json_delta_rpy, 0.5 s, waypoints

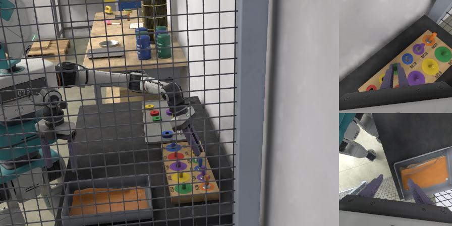R 420 -25 989, 0 0 -100, 88 47 0, 90. L 616 458 925, 40 15 -91, 36 -93 0, 14. Base. Camera 1691 -634 1756, -69 61 -40, 68 73 -5

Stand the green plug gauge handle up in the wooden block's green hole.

{"right": {"position": {"x": -0.1, "y": 0.0, "z": 0.0}}, "left": {"position": {"x": -0.8, "y": -0.1, "z": -11.5}, "grip": 0.00}}
